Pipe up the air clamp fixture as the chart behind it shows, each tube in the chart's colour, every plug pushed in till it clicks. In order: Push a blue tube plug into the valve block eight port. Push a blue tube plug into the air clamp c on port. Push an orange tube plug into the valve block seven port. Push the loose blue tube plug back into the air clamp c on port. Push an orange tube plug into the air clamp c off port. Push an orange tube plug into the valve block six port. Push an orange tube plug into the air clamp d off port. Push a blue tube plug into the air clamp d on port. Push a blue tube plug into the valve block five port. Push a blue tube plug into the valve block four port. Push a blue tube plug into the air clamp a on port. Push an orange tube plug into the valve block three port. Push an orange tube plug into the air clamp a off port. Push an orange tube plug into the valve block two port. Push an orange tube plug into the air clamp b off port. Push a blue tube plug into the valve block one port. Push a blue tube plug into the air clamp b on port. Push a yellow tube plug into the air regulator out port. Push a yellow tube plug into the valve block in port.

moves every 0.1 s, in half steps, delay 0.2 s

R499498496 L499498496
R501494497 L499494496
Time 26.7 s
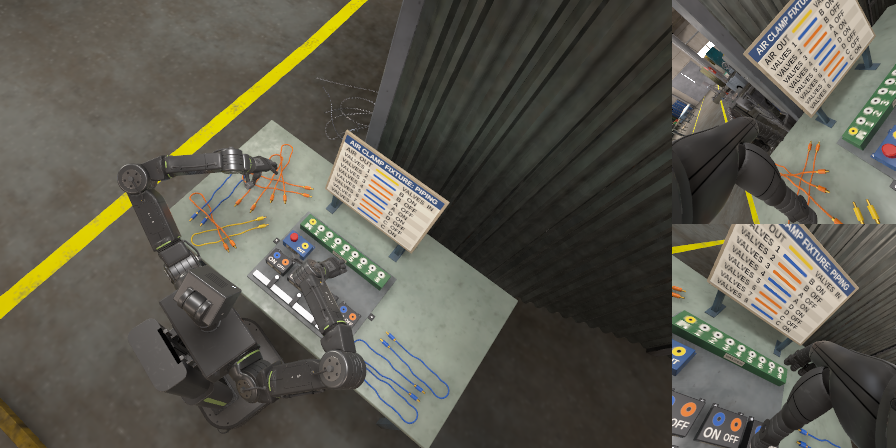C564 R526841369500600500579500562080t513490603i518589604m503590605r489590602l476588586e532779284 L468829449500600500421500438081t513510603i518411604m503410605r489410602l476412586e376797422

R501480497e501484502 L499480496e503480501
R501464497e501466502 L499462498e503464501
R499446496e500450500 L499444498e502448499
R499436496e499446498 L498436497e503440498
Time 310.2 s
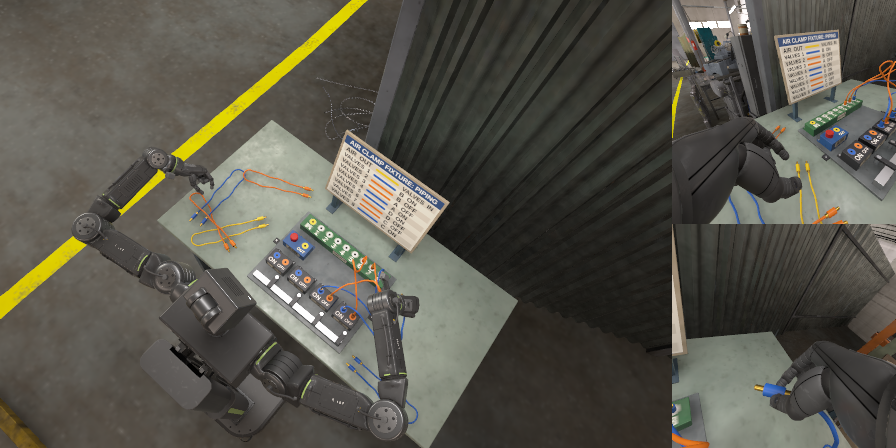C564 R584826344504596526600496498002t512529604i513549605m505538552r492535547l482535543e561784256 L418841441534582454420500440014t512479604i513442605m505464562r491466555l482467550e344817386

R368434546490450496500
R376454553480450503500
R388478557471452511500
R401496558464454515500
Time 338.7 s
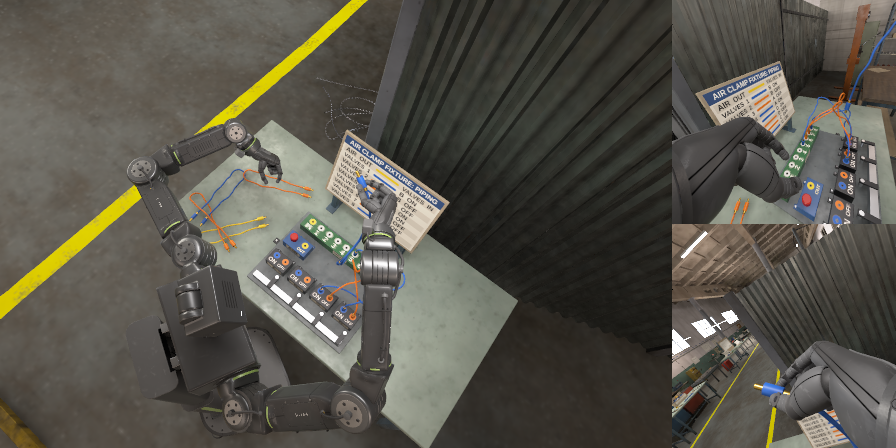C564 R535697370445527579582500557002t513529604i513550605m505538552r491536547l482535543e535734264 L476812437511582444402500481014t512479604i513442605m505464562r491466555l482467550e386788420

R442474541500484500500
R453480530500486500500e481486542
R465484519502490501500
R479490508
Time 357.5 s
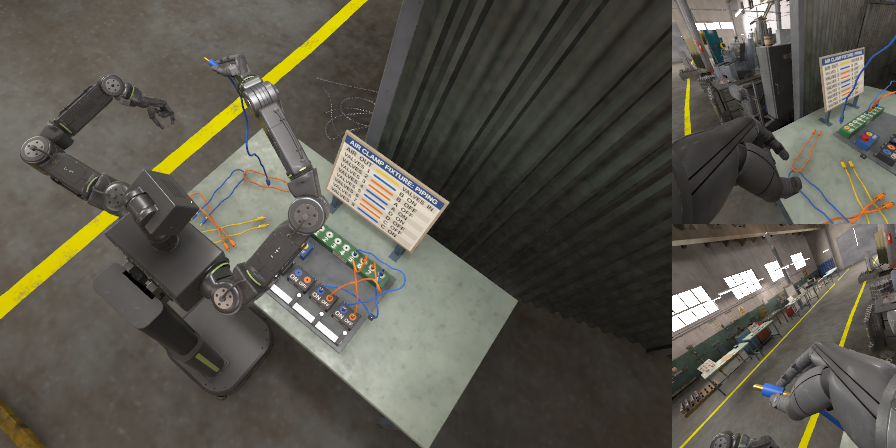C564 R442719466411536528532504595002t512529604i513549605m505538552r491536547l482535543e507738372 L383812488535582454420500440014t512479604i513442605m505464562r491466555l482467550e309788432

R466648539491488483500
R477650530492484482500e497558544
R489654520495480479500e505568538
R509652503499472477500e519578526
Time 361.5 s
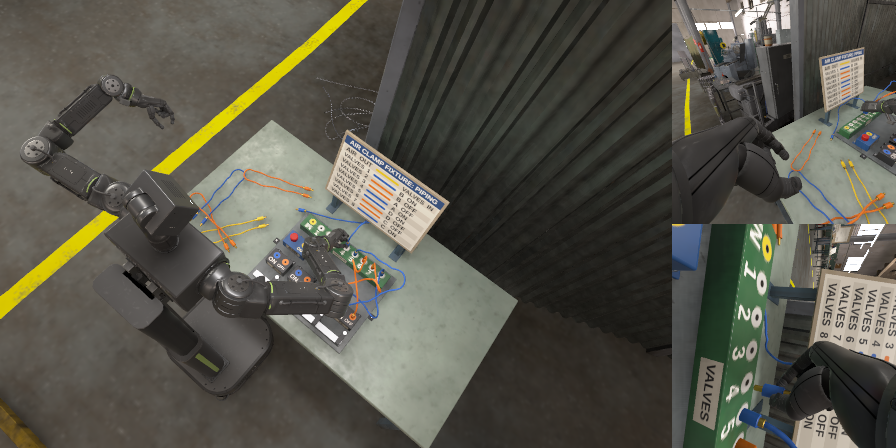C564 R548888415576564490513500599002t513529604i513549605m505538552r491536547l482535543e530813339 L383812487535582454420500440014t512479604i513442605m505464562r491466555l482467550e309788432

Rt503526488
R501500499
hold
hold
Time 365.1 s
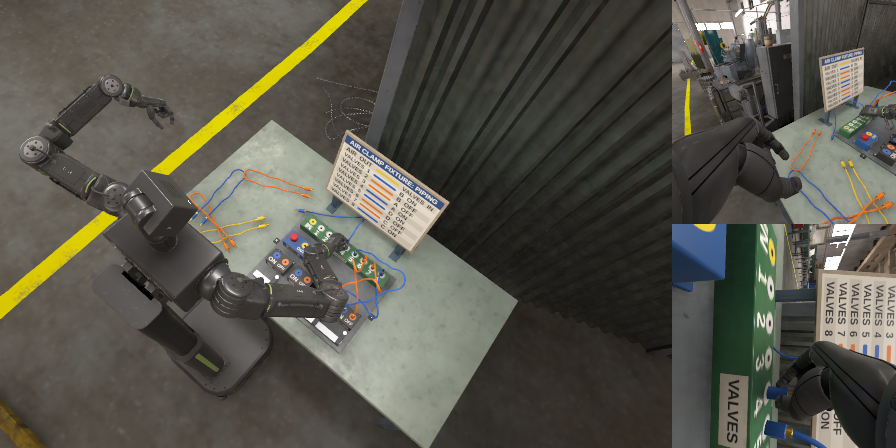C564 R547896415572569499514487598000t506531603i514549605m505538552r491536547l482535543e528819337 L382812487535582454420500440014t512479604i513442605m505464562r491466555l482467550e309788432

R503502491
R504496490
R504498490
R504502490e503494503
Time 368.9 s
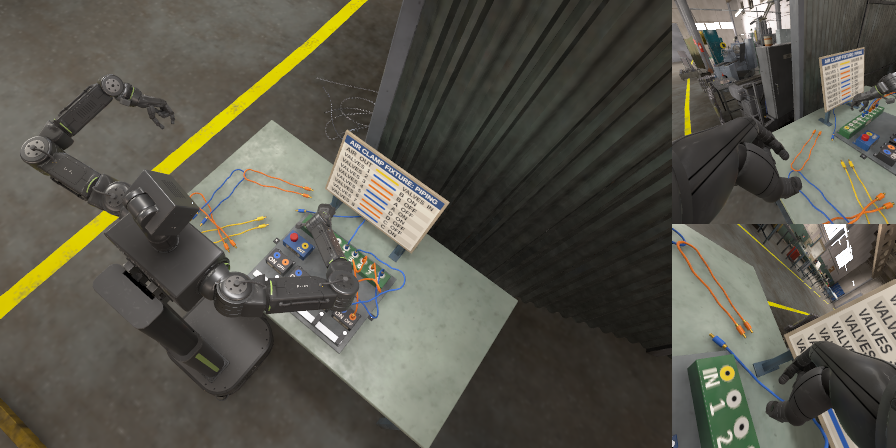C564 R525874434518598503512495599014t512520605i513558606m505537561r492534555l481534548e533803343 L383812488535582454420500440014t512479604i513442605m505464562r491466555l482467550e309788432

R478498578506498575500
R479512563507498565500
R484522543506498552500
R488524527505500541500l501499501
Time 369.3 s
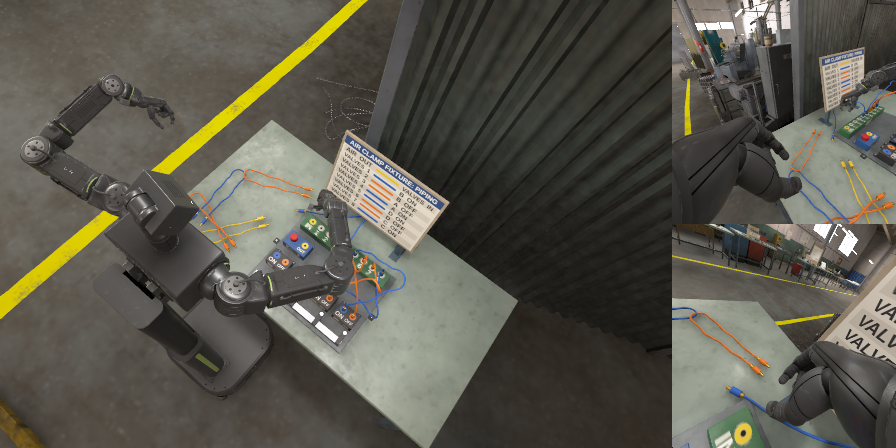C564 R518872450467594503510500599014t512520605i513558606m505537562r492534555l482534549e529806355 L383812488535582454420500439014t512479604i513442605m505464562r491466555l482467550e309788432

R493518513504500525500
hold
hold
hold
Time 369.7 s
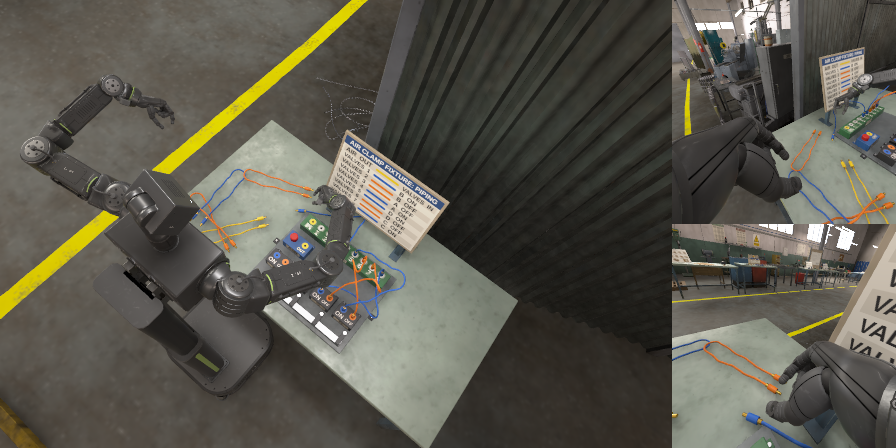C564 R515875457444582505509500600014t512520605i513558606m505537562r492534555l482533550e521816363 L383812488535582454420500439014t512479604i513442605m505464562r491466555l482467550e309788432

hold
hold
R500508497e500508503 L500508497e502510504
R500522497e500522503 L500522497e502526504
R500542497e499542504 L501542496e501542501
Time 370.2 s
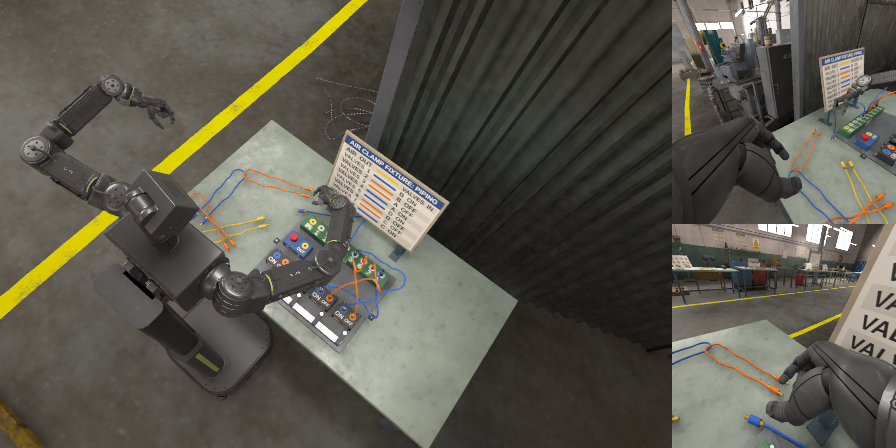C564 R515875457442581505509500600014t512520605i513558606m505537562r492534555l482533550e521817363 L383812487535582454420500440014t512479604i513442605m505464562r491466555l482467550e309788432

R500556497e496556504 L501556496e501552501
R500566497e493562504 L501566496e501556501
R500564497e494562506 L500564497e501556501
R500558497e497558503 L500558497e501556501
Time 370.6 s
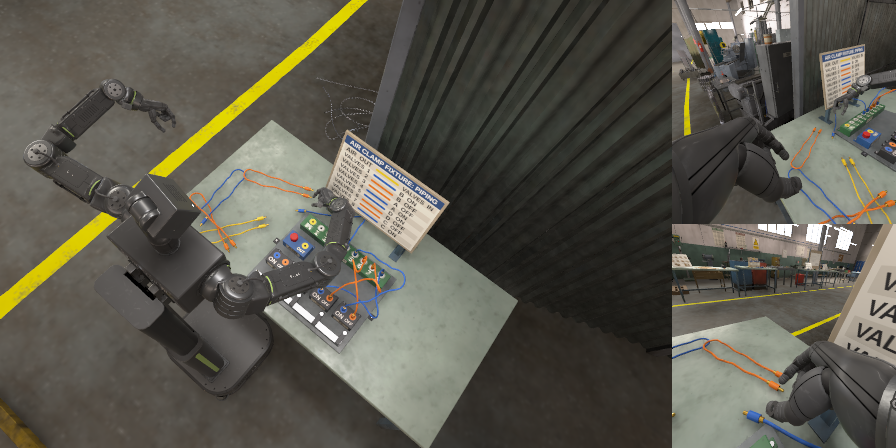C564 R515880457442582505509500600014t512520605i513558606m505537562r492534555l482533550e521822364 L383817487535582454420500440014t512479604i513442605m505464562r491466555l482467550e309794432

R500552497e499556501 L500552497e502556504
R500542497e504550498 L501542496e502556504
R500526497e504534498 L501526496e502540504
hold
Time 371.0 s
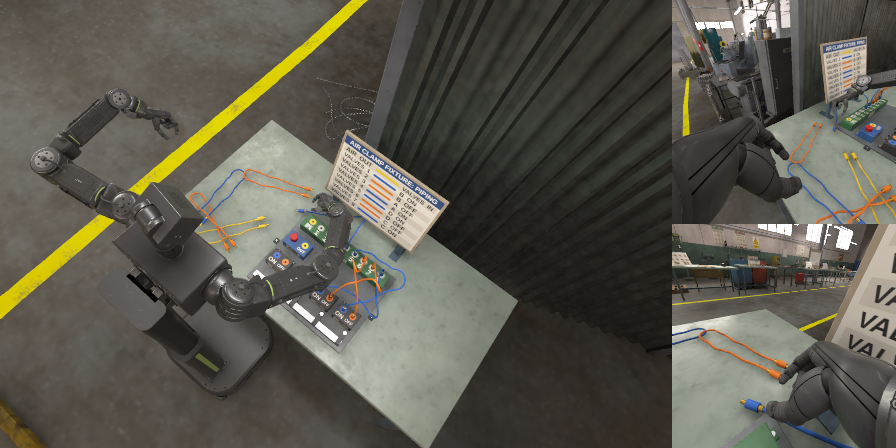C564 R515892457442581505509500600014t512520605i513558606m505537562r492534555l482533550e520832364 L383829488535582454420500440014t512479604i513442605m505464562r491466555l482467550e309803432

hold
hold
R493508496
R486516500501502499500
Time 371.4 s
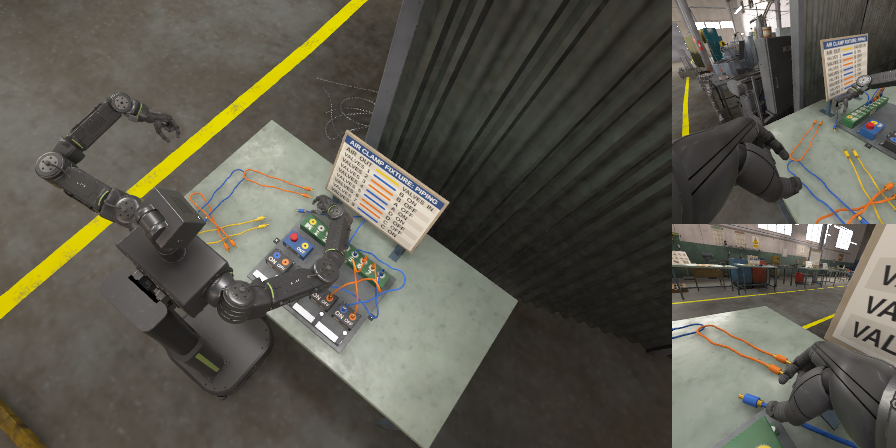C564 R515895457442582505509500600014t512520605i513558606m505537562r492534555l482533550e521836363 L383832487535582454420500440014t512479604i513442605m505464562r491466555l482467550e309808432

R475526504500504497500
R468534505498504496500
R463538507500504494500
R462542508
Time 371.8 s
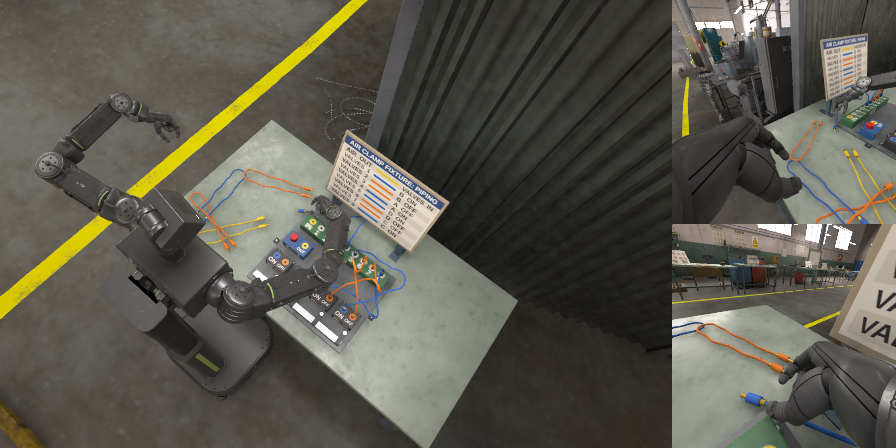C564 R513897457443582506510500599014t512520605i513558606m505537562r492534555l482533550e520837363 L383832487535582454420500440014t512479604i513442605m505464562r491466555l482467550e309808432

R466544507501504496500
R472548504
R482542502500502497500
R492536500
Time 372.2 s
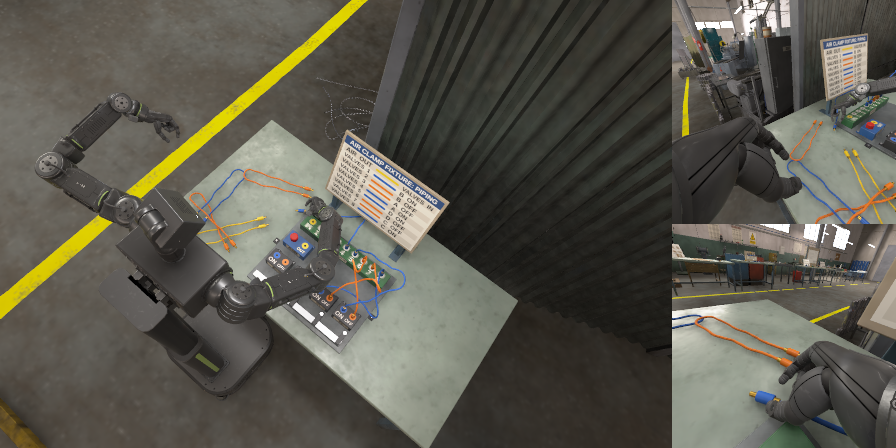C564 R507904459445583507512500599014t513521605i513558606m505537562r492534555l482533550e518840365 L383832487535582454420500440014t512479604i513442605m505464562r491466555l482467550e309808432

R500524497
hold
hold
hold
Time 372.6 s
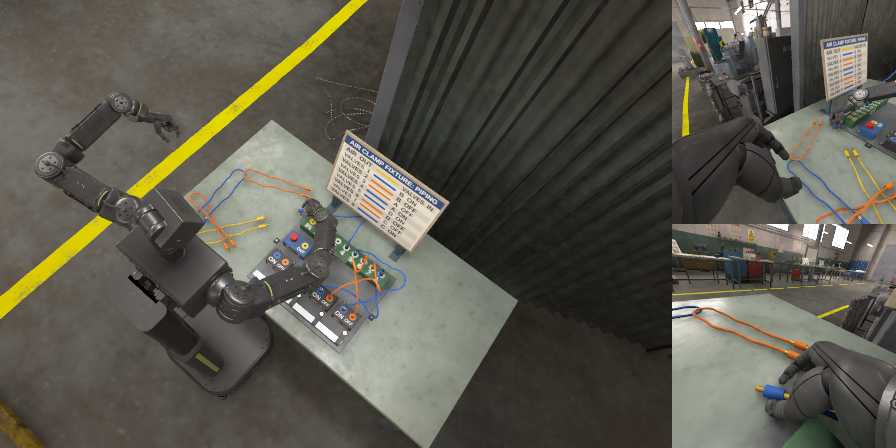C564 R504910460446584507513500599014t514521605i513558606m505537562r492534555l482533550e514844367 L382832488535582454420500439014t512479604i513442605m505464562r491466555l482467550e309808432

Rt497499500
hold
Rt497499499
R507500493503500506500t497499499
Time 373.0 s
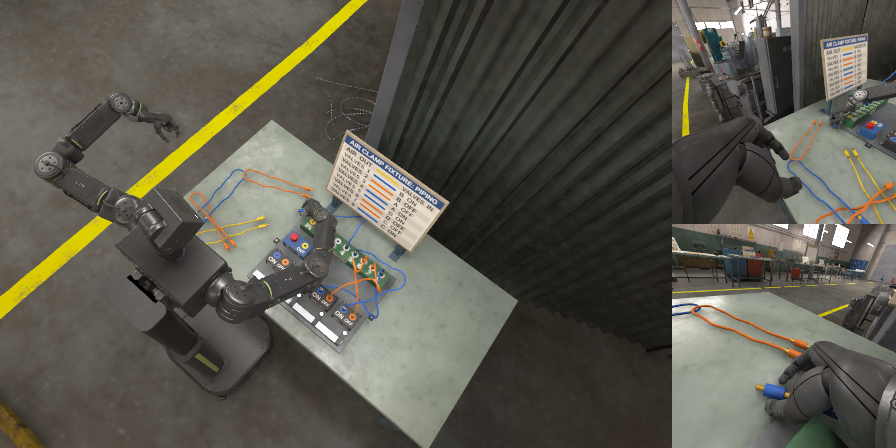C564 R504911460447585506513500599013t514521605i513558606m505537562r492534555l482533550e514844368 L382832487535582454420500439014t512479604i513442605m505464562r491466555l482467550e309808432

R508500491t498505500i500494500
R511500488t498504500
Rt498504500i500494500
Rt498504500i501493500
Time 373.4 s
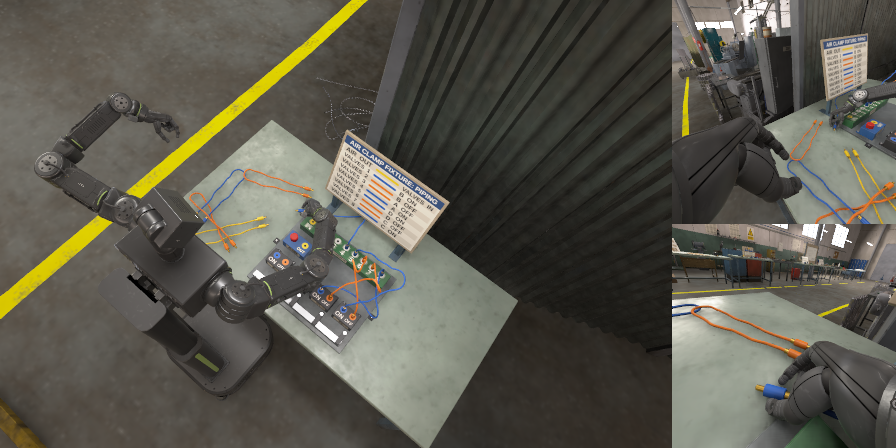C564 R504911460446584507513501599010t514524605i513555606m505537562r492534555l482533550e513844368 L382832488535582454420500440014t512479604i513442605m505464562r491466555l482467550e309808432

R511500491t498504500i501494500
R510496493t498504499i501494498
R510494493t499514494i503484493m500500498r500500498l500500498
Rt500524489i505475487m500500497
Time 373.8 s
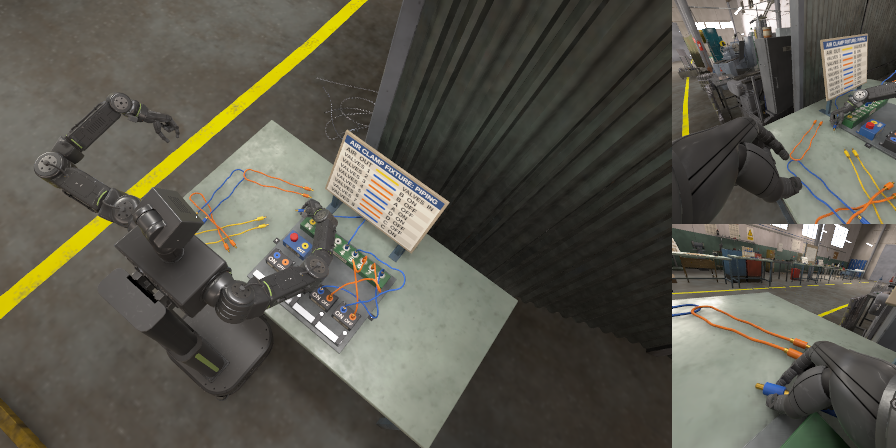C564 R504911460446584507513500599004t516527605i513551607m505537562r492534555l482533550e514844367 L382832487535582454420500440014t512479604i513442605m505464562r491466555l482467550e309808432

Rt500526487i505473486r500500497l501500498
Rt500526488i505473486m500500497l501500498
Rr500500498
Rt499525488m500500497r500500498l500500498
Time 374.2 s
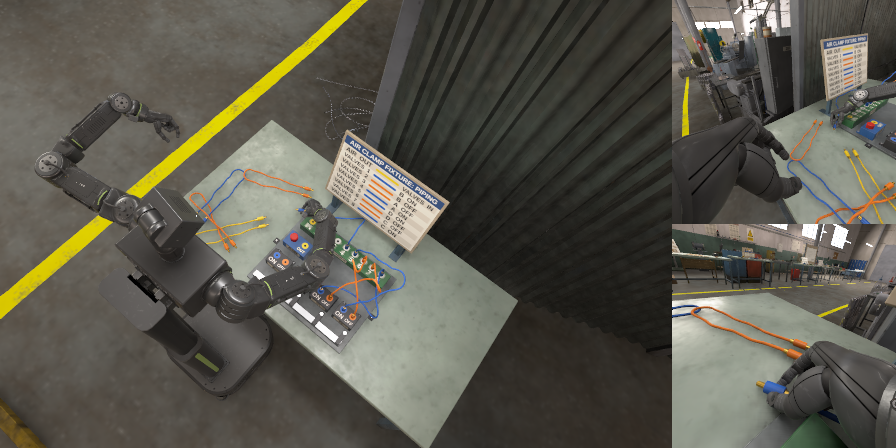C564 R504911460446584507513500599002t517529604i513549605m505537560r492533553l482533549e514844367 L382832488535582454420500440014t512479604i513442605m505464562r491466555l482467550e309808432

Rr500500498l500500498
R508498491
R508502491t499522491i505476489m500500498r500500498l500500499
Rt499509497i502489497m500500499r500500499
Rt500499500i500501500m500500501r500500501l500500501
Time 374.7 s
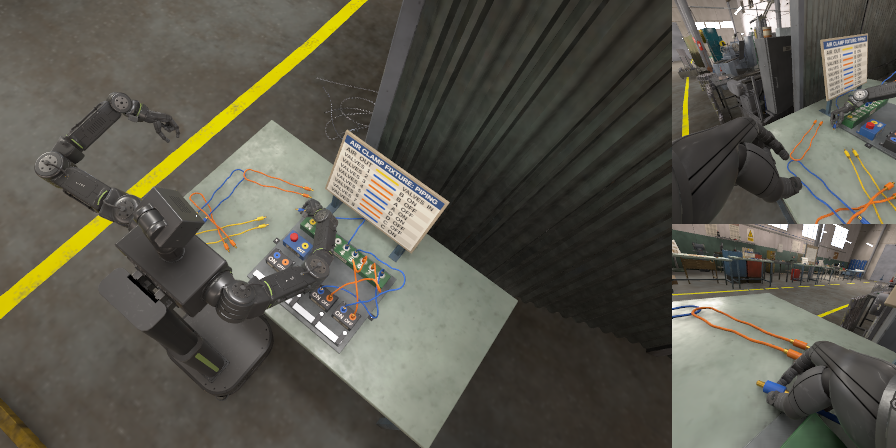C564 R504911460446584507513500599001t517529604i513550605m506537556r492533550l482533546e514844367 L382832488535582454420500440014t512479604i513442605m505464562r491466555l482467550e309808432

hold
R508502491t499498500i500501499
Rt498497500i500501500
Rt498495500i500503500
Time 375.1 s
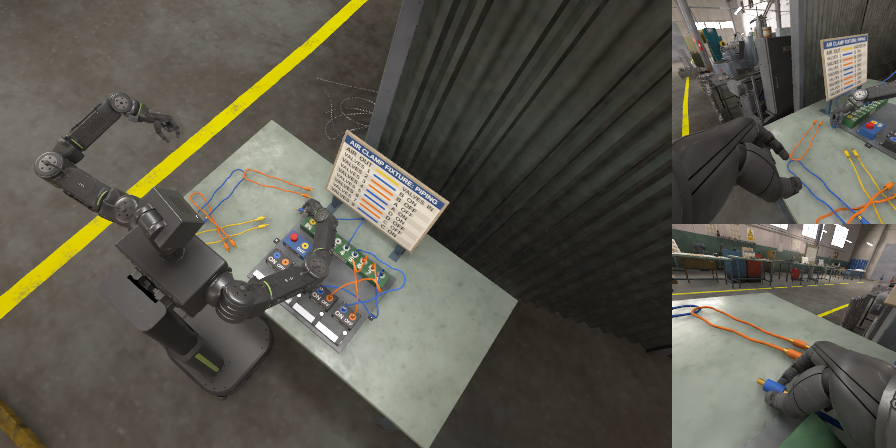C564 R504911460446584507513501599004t519528604i513552606m506537557r492533551l482533546e514844367 L382832488535582454420500440014t512479604i513442605m505464562r491466555l482467550e309808432

Rt497494500
Rt496494500
Rt496494500
Rt496494500
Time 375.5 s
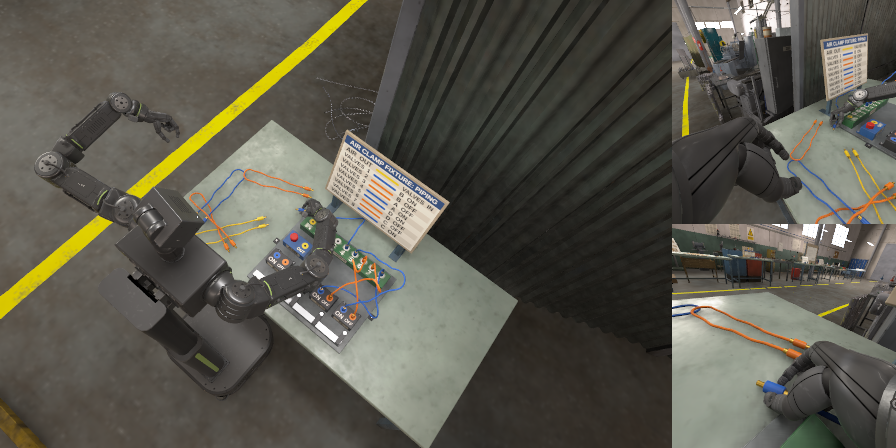C564 R504911460446584506513501599007t520526604i513555606m506537557r492533551l482533546e514844368 L382832488535582454420500440014t512479604i513442605m505464562r491466555l482467550e309808432

Rt495495500
R508502488t495495500
Rt495495500
Rt495495500
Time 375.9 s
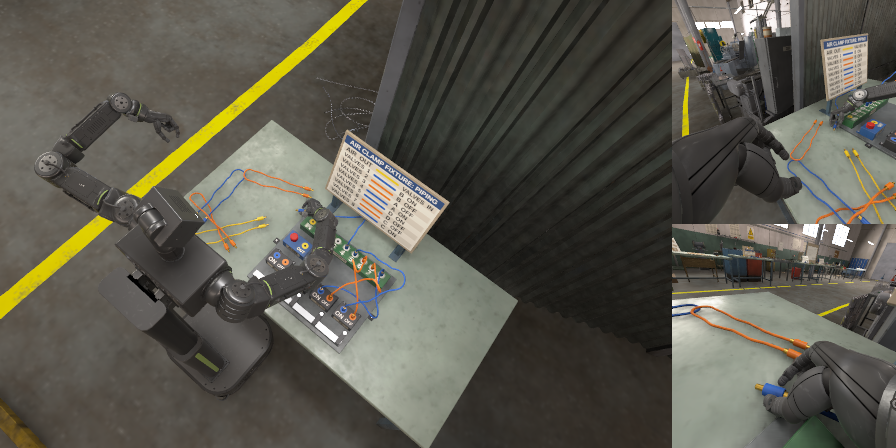C564 R504911460446584506513501599009t518524604i513555606m506537557r492533551l482533546e514844368 L382832488535582454420500439014t512479604i513442605m505464562r491466555l482467550e309808432

hold
hold
hold
R510500487
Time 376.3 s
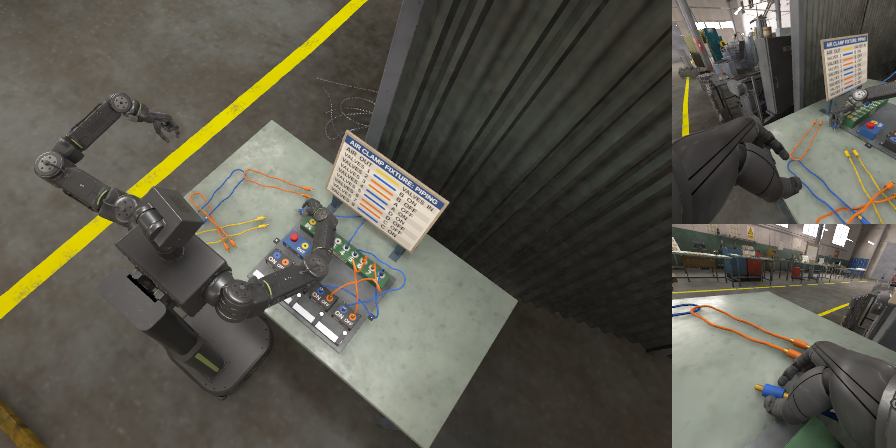C564 R504911460446584506513501599010t517523604i513555606m506537557r492533551l482533546e513844368 L382832488535582454420500439014t512479604i513442605m505464562r491466555l482467550e309808432

Rt493498501i500495500m500499506r500501505l500500504
Rt494502501i500493500
Rt495503500i500493499
Rt497505500i501492500
Rt497504499i501493498
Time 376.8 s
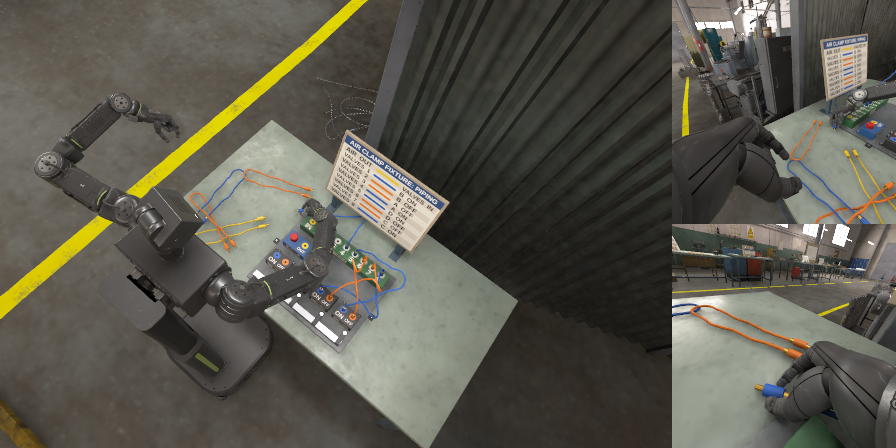C564 R504911460447584506513501599006t516525605i513551606m506536562r492534555l482533550e514844368 L382832487535582454420500440014t512479604i513442605m505464562r491466555l482467550e309808432

Rt498515495i503483493m500500498r500500498l501500498
Rt499524490i505474486m500500497
Rt499527487i506473483r500500497
Rt499529487i506471484m500500497l500500498
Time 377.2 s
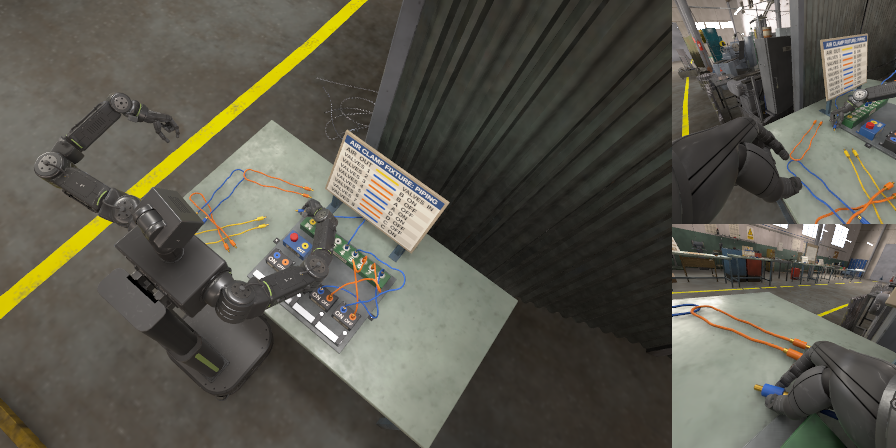C564 R504911460447584506513501599003t517526605i513548606m506536562r492534555l482533549e514844368 L382832487535582454420500440014t512479604i513442605m505464562r491466555l482467550e309808432

Rt498528487m500500497r500500498
R508500491r500500498l500500498
R508496491t497527488i506470484m500500497r500500498l501500498
R508494491
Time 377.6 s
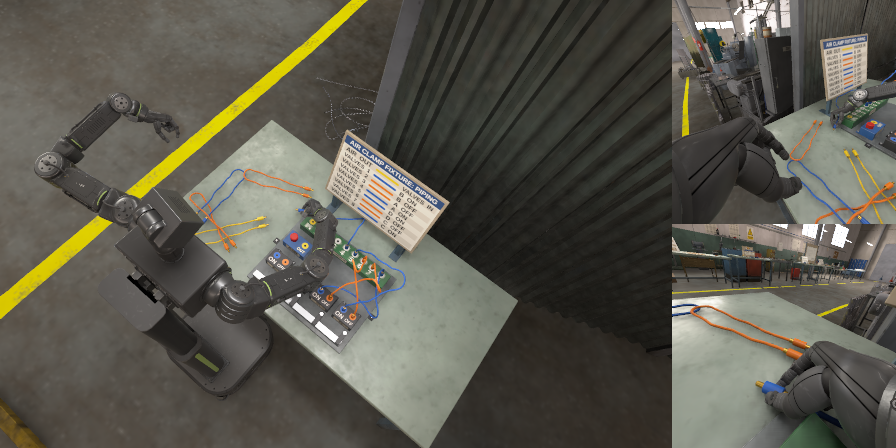C564 R505911460447584507513501599001t518528604i513548606m506536558r492534552l482533547e514844367 L382832487535582454420500440014t512479604i513442605m505464562r491466555l482467550e309808432

Rm500500497r500500498l500501498
R508494491
Rt496526488m500501498r500500498
hold
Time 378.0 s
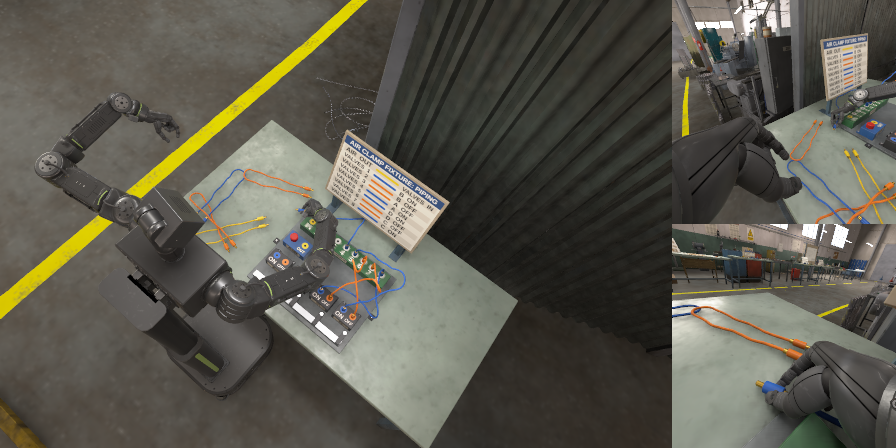C564 R505910460446584507513500599001t518529604i513549606m506537555r492534550l482534545e514844367 L383832488535582454420500440014t512479604i513442605m505464562r491466555l482467550e309808432

Rm500501499r499501499l500501499
hold
R508498491
R508502491i506469483r500501499
Rt497514495i503483493
Rt500501500i500499500r500499500
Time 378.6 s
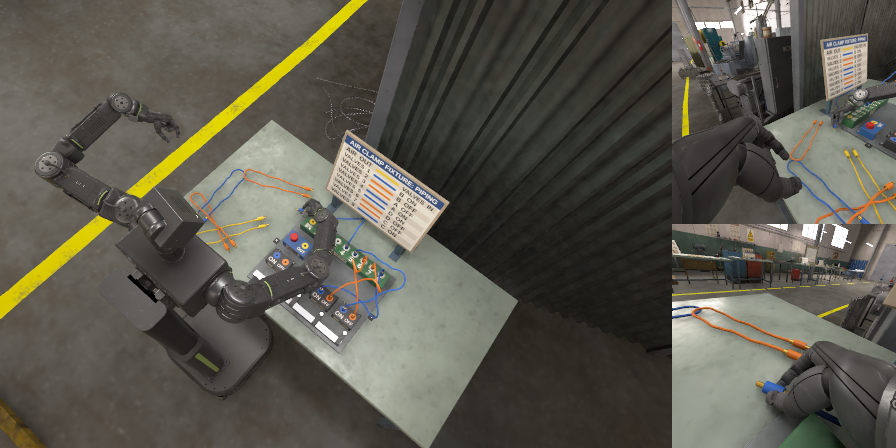C564 R504910460446584507513500599002t518529604i513549606m506538553r491535548l482535543e514844367 L382832488535582454420500440014t512479604i513442605m505464562r491466555l482467550e309808432

Rt500499500i500501500r500499501
Rt500499500i500501500
R507502493t498498499i500501499
Rt498497499i500502499
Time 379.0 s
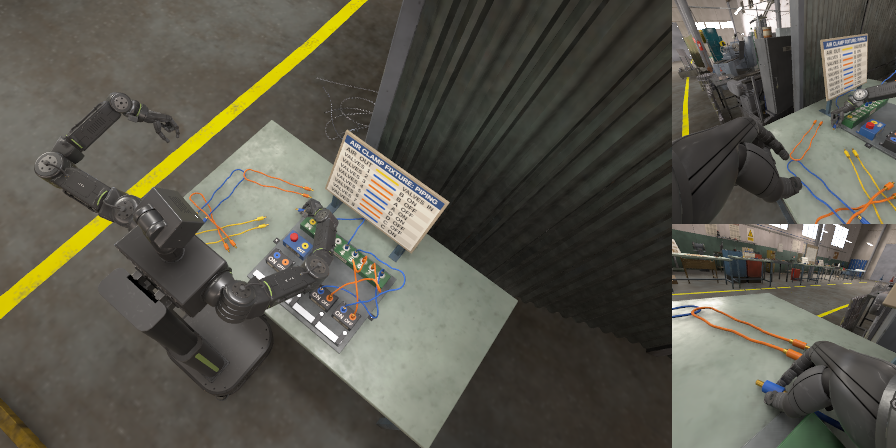C564 R505910460446584507513500599004t520528605i513551607m506538553r492534548l482535543e514844367 L382832488535582454420500440014t512479604i513442605m505464562r491466555l482467550e309808432

Rt495492500i500506499m500499503r500500502l500499502
Rt492491500r500498503l501498503
Rt491491500i500503499m500499506r500500505l500499504
Rt490493500i500499500r500500503
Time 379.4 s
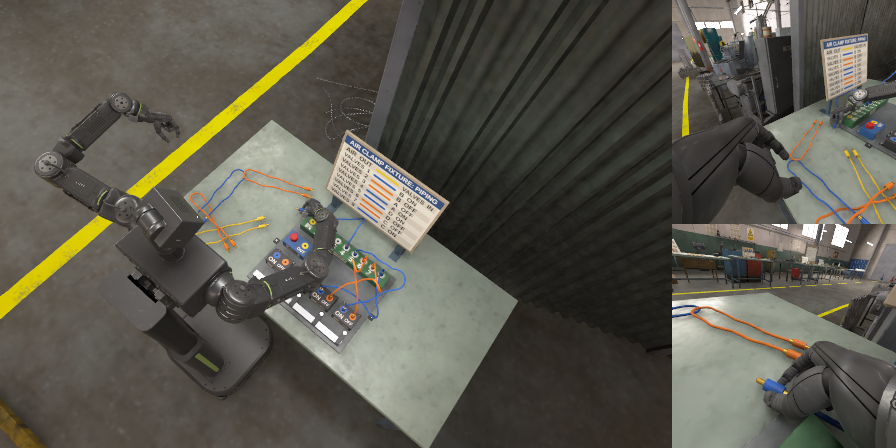C564 R505910460446584506513501599006t520527604i513554606m506537554r492534549l482535544e514844368 L382832488535582454420500440014t512479604i513442605m505464562r491466555l482467550e309808432

Rt491494500r500500502l500500503
R510502487t491494500m500500502r500500502
hold
Rm499500502l500500501
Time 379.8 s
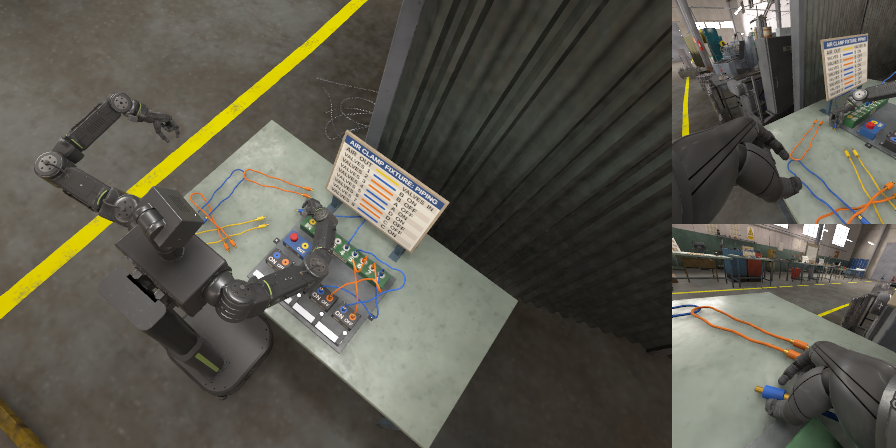C564 R504911461446584506513501599012t514522604i513556605m506536559r492534553l482533548e514844368 L382832488535582454420500439014t512479604i513442605m505464562r491466555l482467550e309808432

Rt494497500r500500501
Rm500500502
hold
Rt495498499
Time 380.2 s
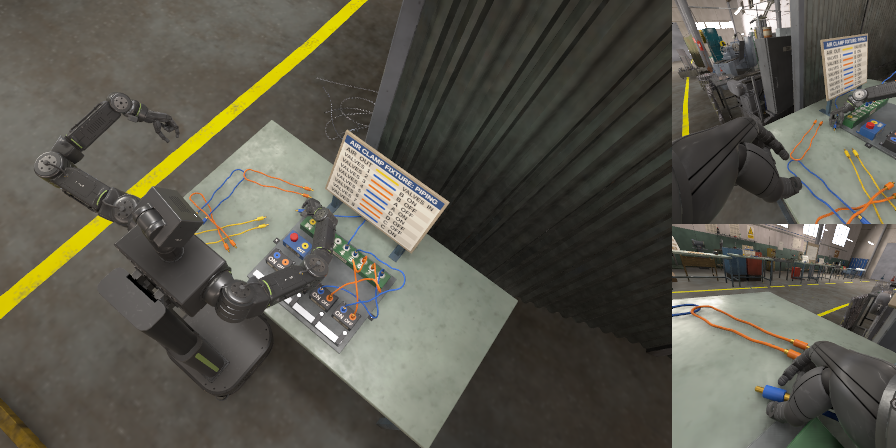C564 R504911460447584506513501599013t512520605i513556606m505536561r492534555l482533550e514844368 L382832488535582454420500439014t512479604i513442605m505464562r491466555l482467550e309808432

hold
Rt496498499
R512500487t498501500i500498500
Rt500505500i500494500
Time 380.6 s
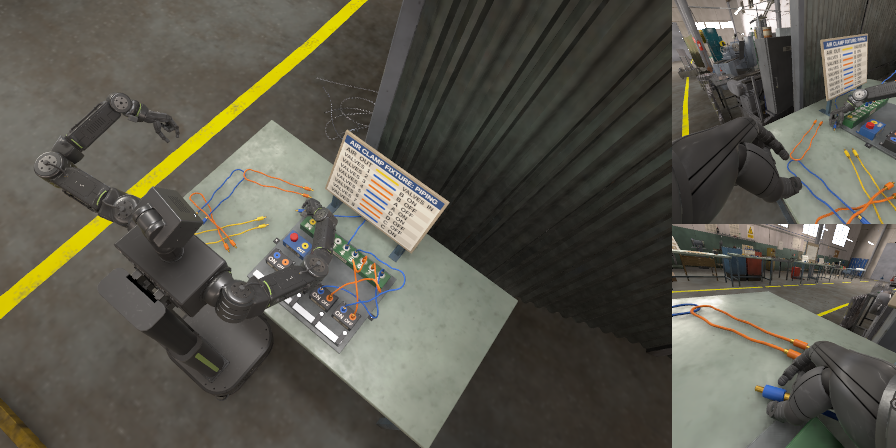C564 R504911460447585506513501599013t511520605i513555606m506536563r492533555l482533550e514843368 L382832488535582454420500440014t512479604i513442605m505464562r491466555l482467550e309808432

Rt500505500
Rt499505500i501494500
Rt498502499i501496499
Rt498512496i502486495m500500498r500500499l501500499
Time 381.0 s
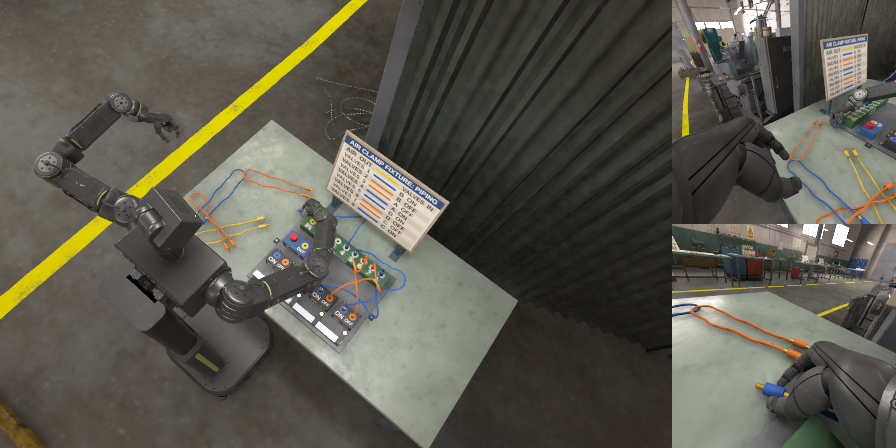C564 R504910460447584506513501599005t515526605i513551606m506536563r492533555l482533550e514843367 L382832487535582454420500440014t512479604i513442605m505464562r491466555l482467550e309808432

Rt499521491i504477489m500500497r500500497l501500498
Rt499526488i505473486
Rm500500497l500500498
Rt498526488i505473486m500500497r500500498l500500498
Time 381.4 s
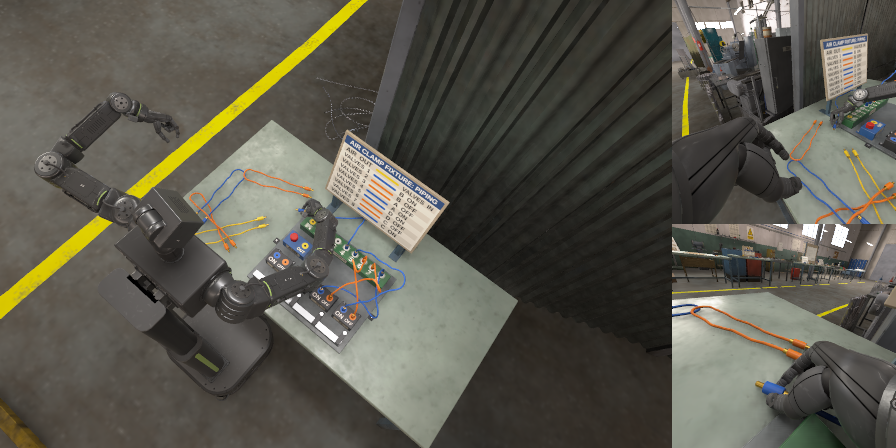C564 R505910460447584507513501599002t516528604i513549605m506536561r492533554l482533549e514844367 L382832488535582454420500440014t512479604i513442605m505464562r491466555l482467550e309808432

Rr500500498
R510498490m500500497r500500498l500500498
R510494490
Rt498525488i505472485m500500497r500500498l500501498
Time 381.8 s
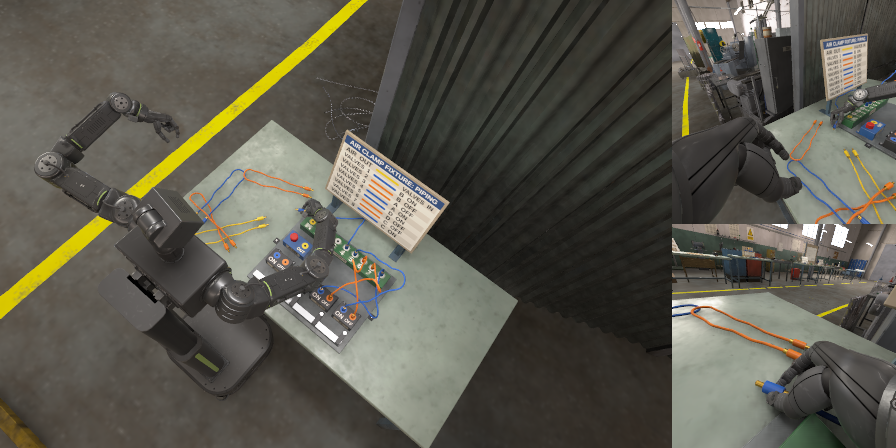C564 R505910460447584507513501599001t517529604i514549605m506536558r492533552l482533547e514844367 L382832487535582454420500440014t512479604i513442605m505464562r491466555l482467550e309808432

R508494491
hold
Rm500501499r500501499l500501499
hold
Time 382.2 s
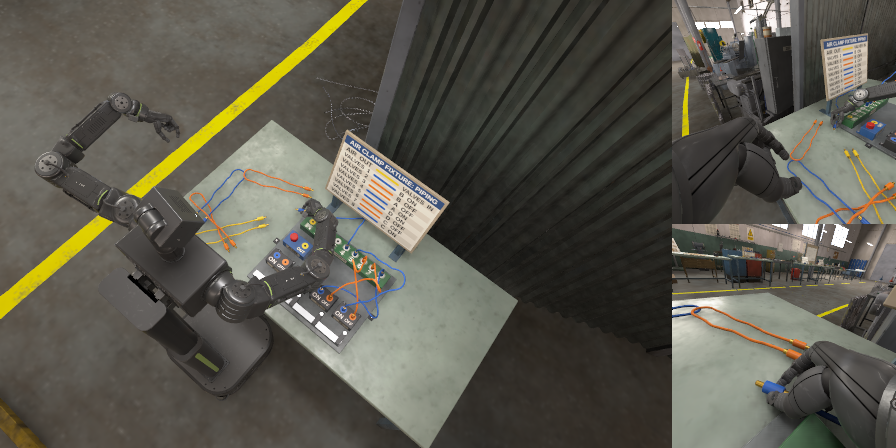C564 R505910460446584507513500599001t517529604i513549605m506537554r492533549l482534544e514844367 L382832488535582454420500439014t512479604i513442605m505464562r491466555l482467550e309808432

R508496491
R504494493
R493490496t497525488m500500499r500501499l500500499
R480488498
R470484502e506488503
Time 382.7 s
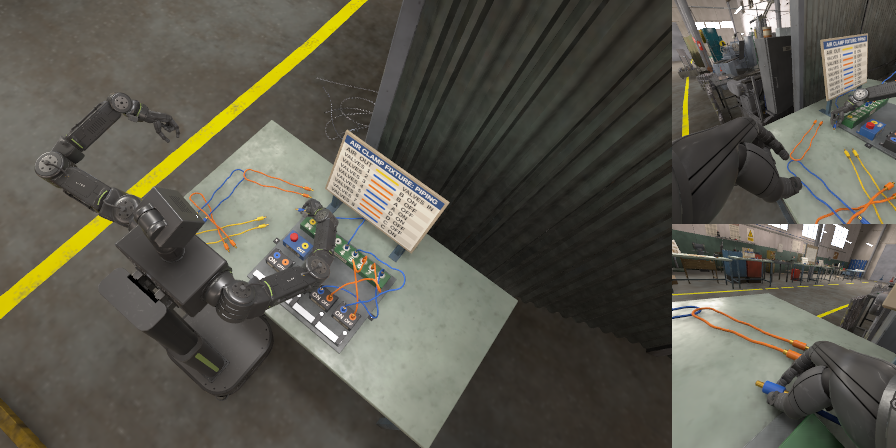C564 R504910460446584507513500599002t516529604i513550605m506537553r492534548l482535543e514844367 L382832488535582454420500440014t512479604i513442605m505464562r491466555l482467550e309808432

R468486505t500520492i504477489r499501499
R476490505t502512496i503485494
Rt504511497i502486495
Rr500501500
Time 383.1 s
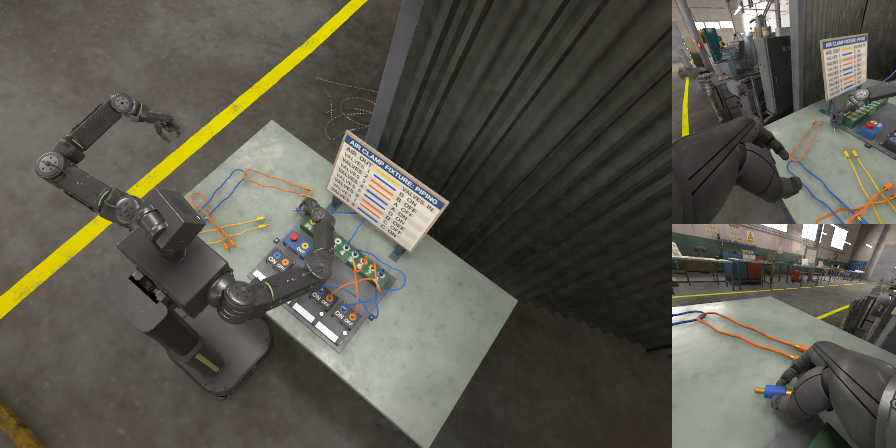C564 R501908460445583508513500599002t510529604i514549605m506537553r492535547l482535543e516842366 L383832487534582454420500440014t512479604i513442605m505464562r491466555l482467550e309808432

hold
hold
Rt503514495i501487495
hold
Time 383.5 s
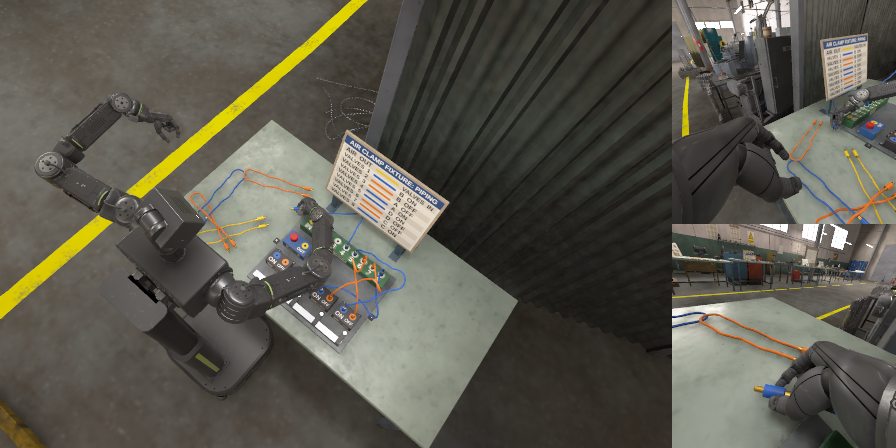C564 R499908461445583507513500599004t512527605i514549605m506537553r491536547l481535543e516842367 L383832487535582454420500440014t512479604i513442605m505464562r491466555l482467550e309808432

hold
hold
hold
R482480496500498497500
